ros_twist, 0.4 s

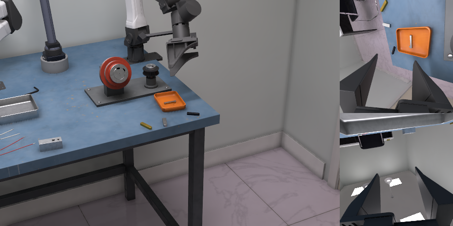R 273 -318 117, 95 27 -17, -28 96 -5, 75. L 417 277 109, 67 -23 -71, -62 37 -70, 75. Camera 1924 -452 867, -79 38 -48, 44 90 -1

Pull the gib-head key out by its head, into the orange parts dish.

right_twist: {linear: {x: 0.000, y: 0.000, z: 0.000}, angular: {x: 0.00, y: 0.00, z: 0.00}}
right_gripper: {position: 0.075}
left_twist: {linear: {x: -0.019, y: 0.006, z: 0.029}, angular: {x: 0.00, y: 0.01, z: 0.00}}
left_gripper: {position: 0.074}
